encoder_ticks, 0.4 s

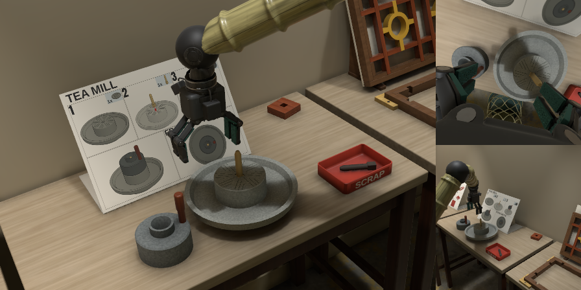R joints 141 11 35 89 -31 -64 51, 782 -23 189, 0 3 -100, -22 -97 -3, 112. Torso joints 466. Camera -40 592 858, 66 -52 -54, -66 -74 -9
3650,2168,2451,3062,1699,1321,2627,112,466

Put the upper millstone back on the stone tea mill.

3615,2095,2491,3026,1723,1351,2667,112,466
